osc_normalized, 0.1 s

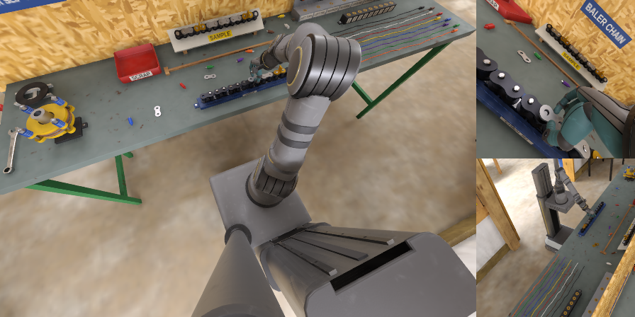R 507 -147 50, -2 10 -100, 100 -1 -2, 8, tips 15 24 91, 15 52 92, 5 38 53. Base. Camera -9 137 578, 34 -14 -93, -37 -93 0

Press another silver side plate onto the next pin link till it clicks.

[0.000, -0.001, -0.002, 0.000, 0.000, 0.000, 1.00, 0.000, 0.000, 0.000, 0.000, 0.000, 0.000, 0.000, 0.000, 0.000, 0.000, 0.000, 0.000]
